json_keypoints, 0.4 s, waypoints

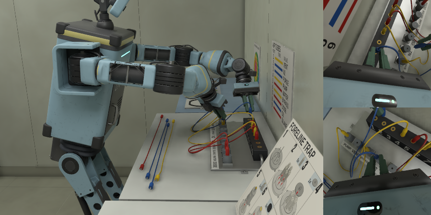R 521 14 108, 40 45 -79, 74 -68 -1, 12. L 646 97 110, 13 -59 -79, -98 -20 -1, 12. Base. Camera 461 -1527 570, -12 96 -26, 99 11 -5
{"right": {"points": [472.1, -40.0, 203.1, 508.7, 25.3, 107.9, 532.5, 3.5, 107.6]}, "left": {"points": [630.3, 168.1, 205.7, 630.0, 93.5, 110.3, 661.7, 99.9, 110.6]}, "base": [0.0, 0.0, 0.000]}

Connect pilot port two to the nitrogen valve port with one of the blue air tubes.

{"right": {"points": [472.1, -39.7, 197.1, 513.2, 21.4, 101.8, 528.1, 7.6, 101.6]}, "left": {"points": [630.2, 168.0, 199.6, 635.9, 95.0, 104.0, 655.9, 99.1, 104.2]}, "base": [-0.1, -0.1, 0.000]}
